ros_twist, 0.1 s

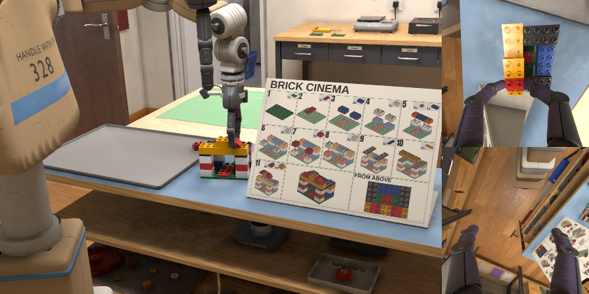R 376 -163 409, 0 0 -100, 0 100 0, 126, tips 0 -74 146, 0 74 147. L 448 337 106, -1 -2 -100, 26 96 -2, 28, tips 0 21 145, 0 -23 146. Base. Camera 362 -989 594, 3 93 -36, 100 -6 -5

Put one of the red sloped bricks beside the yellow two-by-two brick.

right_twist: {linear: {x: 0.000, y: 0.000, z: 0.000}, angular: {x: 0.00, y: 0.00, z: 0.00}}
right_gripper: {position: 0.126}
right_thumb: {thumb_x: 0.000, thumb_y: 0.000, thumb_z: 0.000}
right_index: {index_x: 0.000, index_y: 0.000, index_z: 0.000}
left_twist: {linear: {x: -0.007, y: 0.016, z: 0.093}, angular: {x: 0.00, y: 0.02, z: -0.05}}
left_gripper: {position: 0.036}
left_thumb: {thumb_x: 0.000, thumb_y: 0.029, thumb_z: 0.001}
left_index: {index_x: 0.000, index_y: -0.026, index_z: 0.001}
cmd_vel: {linear: {x: 0.000, y: 0.000}, angular: {z: 0.00}}
